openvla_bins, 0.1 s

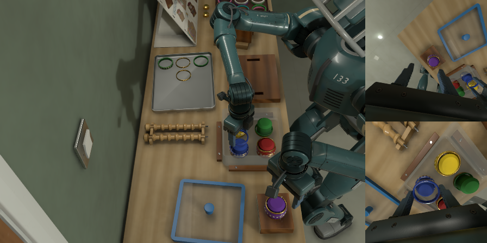R 190 48 1383, 9 63 77, 63 -64 45, 64. L 268 189 1057, 9 62 78, -59 -60 55, 60. Base. Camera 1209, -8 -62 -78

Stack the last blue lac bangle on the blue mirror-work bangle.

128 130 129 128 128 128 137 128 128 128 128 128 128 140 128 128 128
